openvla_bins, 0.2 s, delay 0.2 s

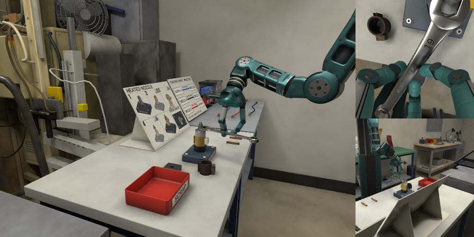R 182 46 829, -8 98 18, 67 -8 74, 21, tips 0 -23 156, 14 8 152, -14 8 152. Base. Camera 369, 0 -97 -24

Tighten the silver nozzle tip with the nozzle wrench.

124 128 131 128 128 128 11 128 128 128 128 128 128 128 128 128 128 128 128
